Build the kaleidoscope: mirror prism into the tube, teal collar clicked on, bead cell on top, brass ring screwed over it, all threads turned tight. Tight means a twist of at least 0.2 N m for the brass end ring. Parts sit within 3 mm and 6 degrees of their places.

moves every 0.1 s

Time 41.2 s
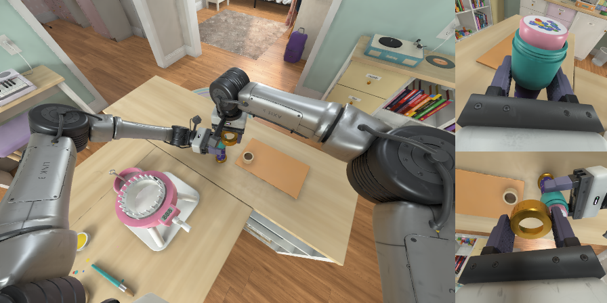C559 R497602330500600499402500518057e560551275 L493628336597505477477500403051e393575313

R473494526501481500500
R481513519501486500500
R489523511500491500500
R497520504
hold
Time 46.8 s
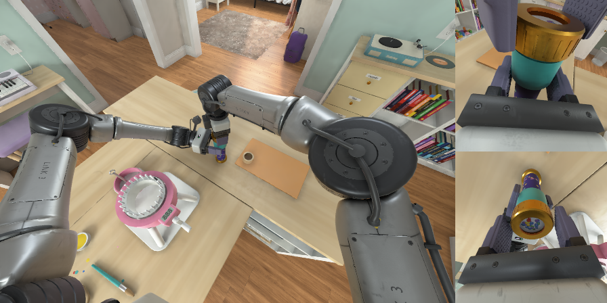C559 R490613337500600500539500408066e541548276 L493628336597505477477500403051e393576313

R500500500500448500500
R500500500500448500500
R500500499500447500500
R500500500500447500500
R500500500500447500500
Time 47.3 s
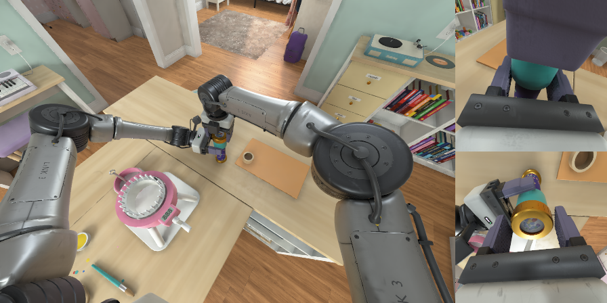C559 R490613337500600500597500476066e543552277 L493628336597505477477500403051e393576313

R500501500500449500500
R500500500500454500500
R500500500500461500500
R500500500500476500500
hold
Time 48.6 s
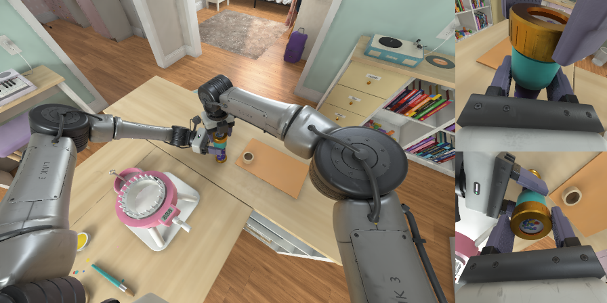C559 R490613337500600500592500539058e544555278 L493628336597505477477500403051e393576313

hold
hold
R500500500500508500492
R500500500500523500500
R500500500500537500500
R500500499500547500500e498492498
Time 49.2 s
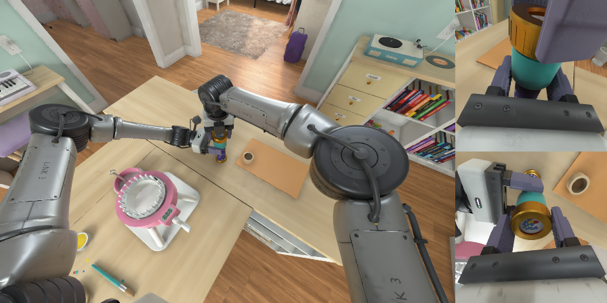C559 R490613337500600500600500504057e544554277 L493628336597505477477500403051e393576313

R500500499500552500500
R500500500500553500500
R500500500500554500500
R500500500500554501500
R499500500500554501500
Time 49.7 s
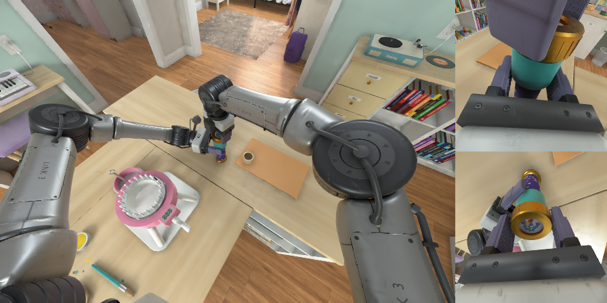C559 R490613337500600500562500421057e542550277 L493628336597505477477500403051e393576313

R499500500500554500500
R499500500500554500500
R499500500500554500500
R499500500501549500500e493490498
R499500500501541500500
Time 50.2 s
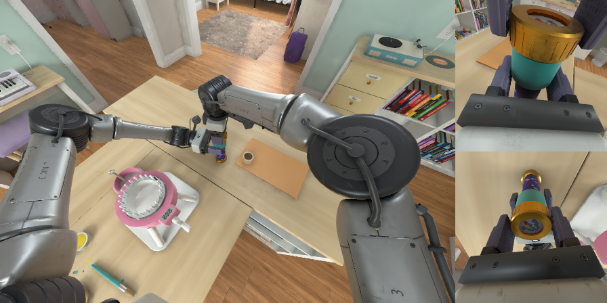C559 R490613337500600500476500403057e540546276 L493628336597505477477500403051e393576313

R499500501501527501510
R499500501500513501509
hold
hold
hold
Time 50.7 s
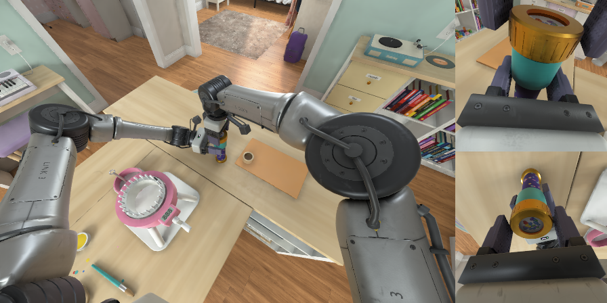C559 R490613337500600500459500409066e539545276 L493628336597505477477500403051e393576313

hold
R501500500500492500500
R501500500500478500500
R500501500500463500500
R500501500500451500500
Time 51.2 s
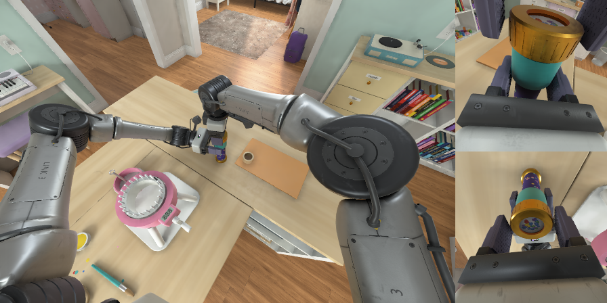C559 R490614337500600500494500400066e540547276 L493628336597505477477500403051e393576313

R501500500501445500500
R501499500501443500500
R500500499500443499500
R499500500500443499500
R500501500500443500500
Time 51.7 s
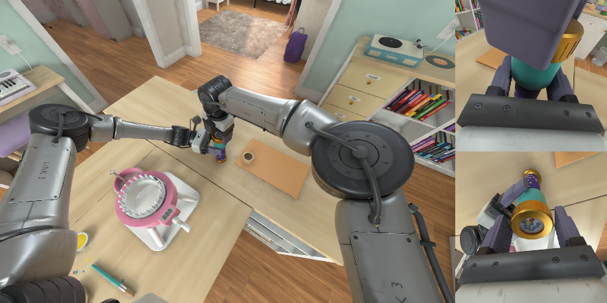C559 R490613337500600500581500442066e542551277 L493628336597505477477500403051e393576313

R500500500500443500500
R501500500500443500500
R500500500500442500500
R500500500500443500500
R500500500500443500500
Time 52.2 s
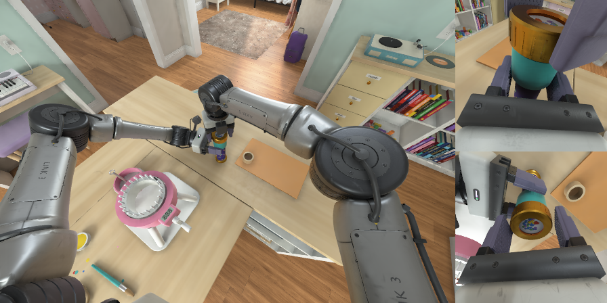C559 R490613337500600500593500538066e544555278 L493628336597505477477500403051e393576313

R500500500500443500500
R500500500500443500500
R500500499500443500500
R500501500500443500500e500501500
R500500500500443500500
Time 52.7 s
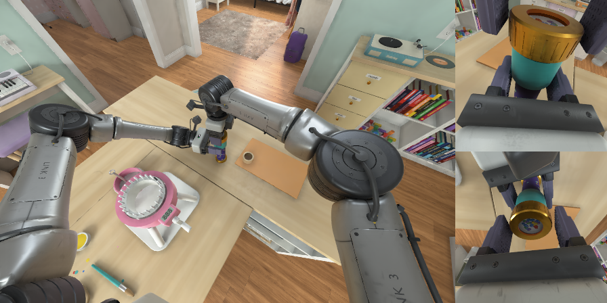C559 R490613337500600500517500599066e545557278 L493628336597505477477500403051e393576313

R500500500501443500500
R500500500500443500500
R500500500500443499500
R500500500500443500500
R500500500500443500500
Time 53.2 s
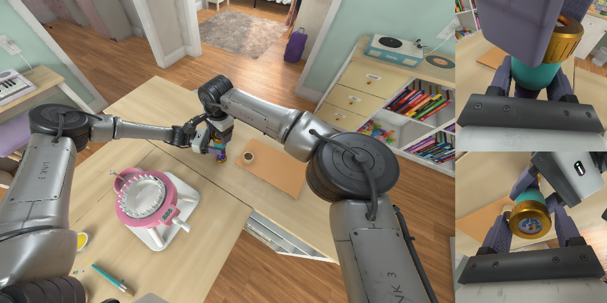C559 R490613337500600500433500574066e546559278 L493628336597505477477500403051e393576313

R501500500500443500500
R500500500500443500500
R500501500500447500500
R500500500500454500500
R500500500500468499500
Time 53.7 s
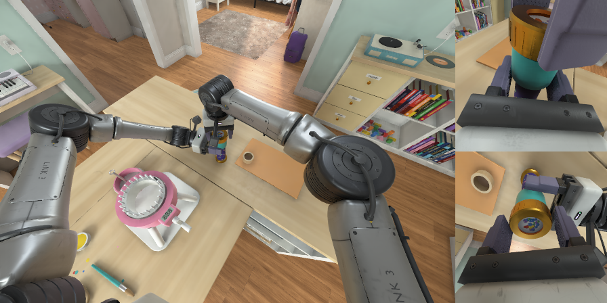C559 R490613337500600500401500489066e546561278 L493628336597505477477500403051e393576313

R500500500500484499500
hold
hold
R500500500500500500485
hold
hold
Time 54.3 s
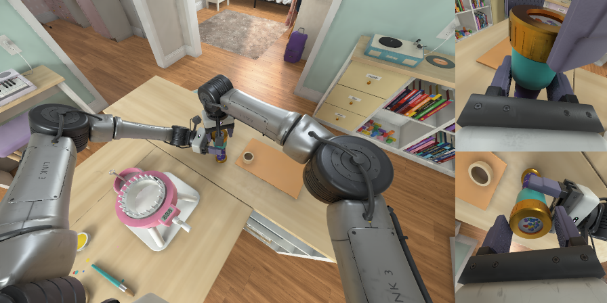C559 R490613337500600500403500475063e546562278 L493628336597505477477500403051e393576313

hold
hold
hold
R500500499500503501492
R500500499500515501500
R500500500500530500500
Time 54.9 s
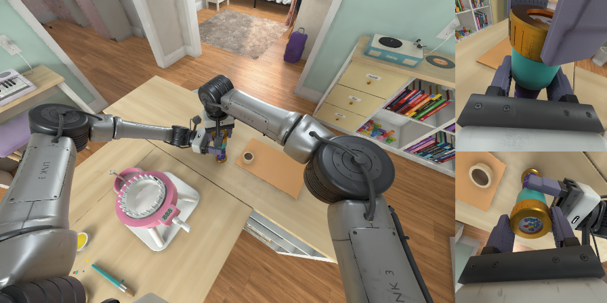C559 R490613337500600500402500483057e546562278 L493628336597506477477500403051e393575313

R500500500500544500500
R500500500500552501500
R500500500500556501500
R499500500500557500500
R499500500500556500500e498493499
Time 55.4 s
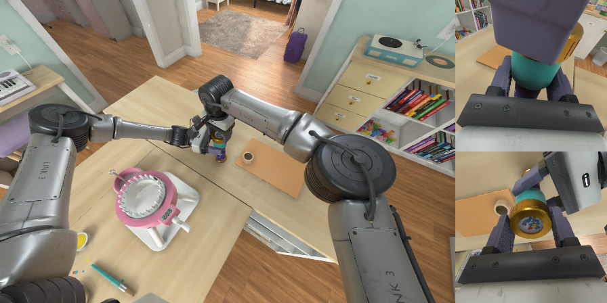C559 R490613337500600500424500565057e546560278 L493628336597505477477500403051e393576313

R499500500501556501500
R499500500501557501500 L501500500500500501500
R499500500501557500500
R499500500501557500500
R499500500501556500500
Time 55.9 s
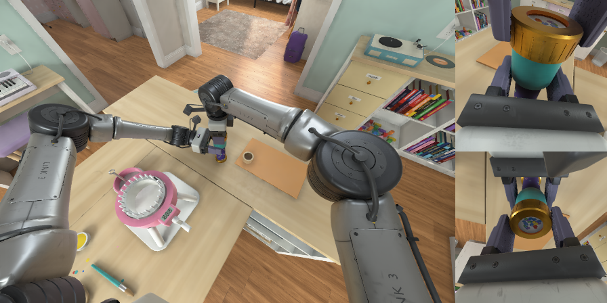C559 R490613337500600500514500599057e545557278 L493628336597505477477500403051e393576313

R499500501501556501500
R499500501501557500500
R499500501501557500500
R499500501501557500500
R500500501501557500500 L501500499
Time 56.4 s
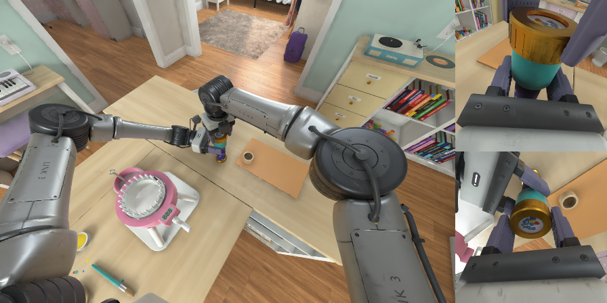C559 R490613337500600500591500542057e545555278 L493628337597505477477500403051e393575313

R500500501500557500500e495491499
R500500501500557500500
R500500501500557500500
R500500501501556500500
R500500501501557500500
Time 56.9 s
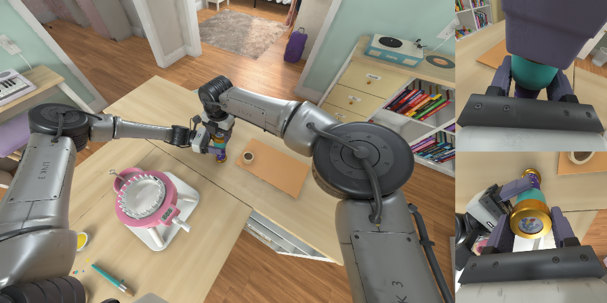C559 R490614337500600500584500446057e543551277 L493628337597506477477500403051e393575313

R500500501500557500500
R501500501500556500500
R501500501500549500500
R501500501500541500500
R501500501500533500500
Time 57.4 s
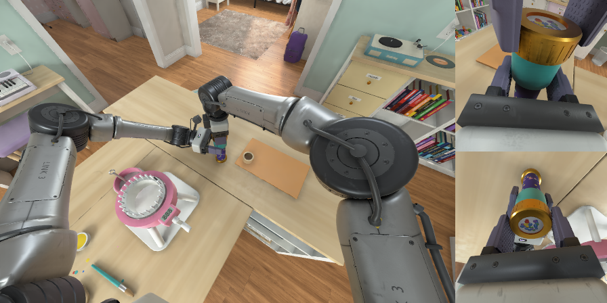C559 R490614337500600500511500401057e541548276 L493628336597506476476500403051e393575313

R501500500500527500500
R500500500500520500500
R500500500500515500500
R500500501500509500500
hold
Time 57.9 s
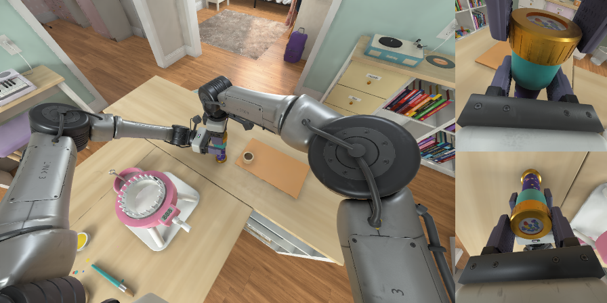C559 R490614337500600500480500402056e540547276 L493628336597506475475500403051e393575313

R500500501
hold
R500500501501503500518
hold
R500500501500502500500
hold
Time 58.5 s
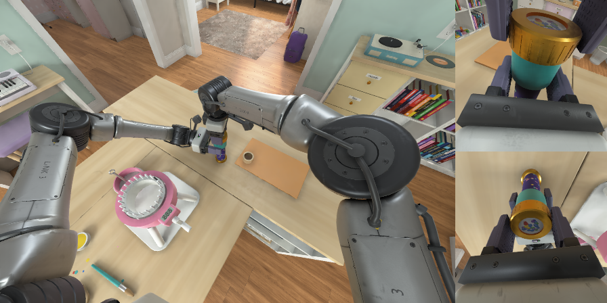C559 R490614337500600500479500402059e540547276 L493628336597506475475500403051e394575313

hold
hold
R500498500
R500488500
R501477500502500501500 L500500500500500500527
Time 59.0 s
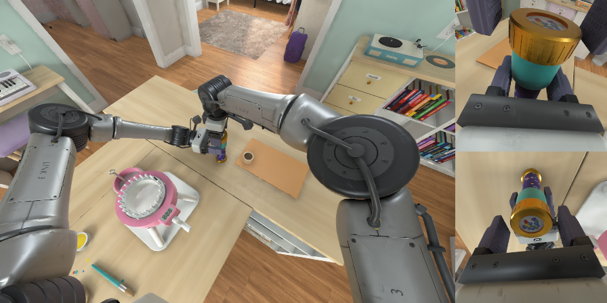C559 R490612337500600500478500403074e540546276 L493628336597506477477500403051e393575313

R503470498506500504500
R505468495509500508500
R509468490511500510500
R512471486512500510500
R512480484511500509500
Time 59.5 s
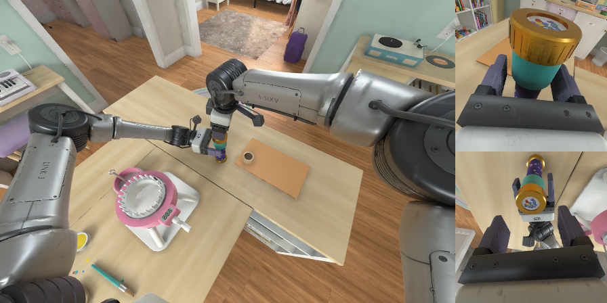C559 R493596334487598516477513404074e555532270 L493628336597506477477500403072e393575313

R510489486508500507500 L498500500
R506496491 L485497504500500502500
R502498497 L470494508501500503500
L460489510501500504500
L459486510501500504500
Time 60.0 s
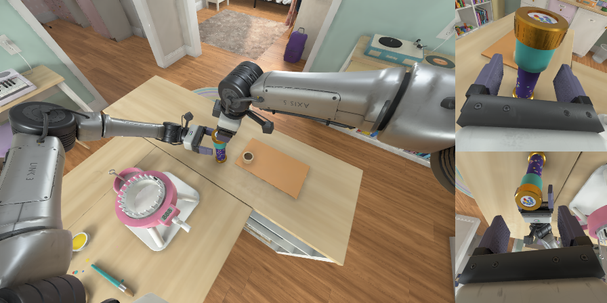C559 R496593330481595523476518405074e562527266 L483625339597509477477500403078e387571310

R500500500500500500500 L464487508501501504500
R501500500 L470490507501501504500
L482495505
L494498502
hold
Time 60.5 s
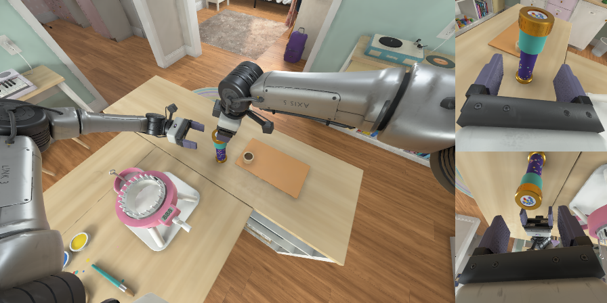C559 R496593330481595523476518405074e562527266 L470621342596515477476500403078e380566306

hold
L500500500
hold
L499500500
L499500500
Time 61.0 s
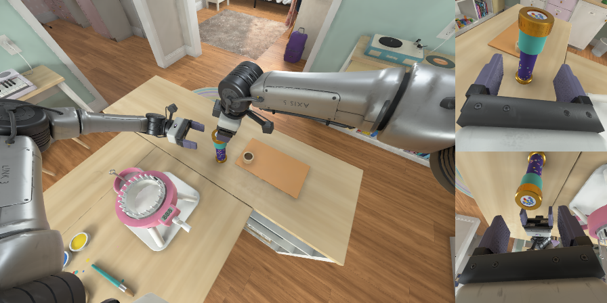C559 R496593330481595523476518405074e562527266 L471621342596514477476500403078e380566306

hold
hold
hold
hold
hold
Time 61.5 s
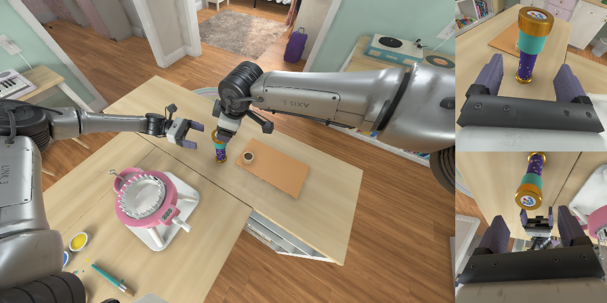C559 R496593330481595523476518405074e562527266 L470621342596514477476500403078e380566306

hold
hold
hold
hold
hold
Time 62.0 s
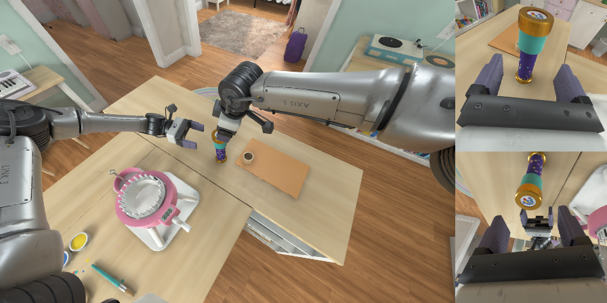C559 R496593330481595523476518405074e562527266 L470621342596514477476500403078e380566306

done
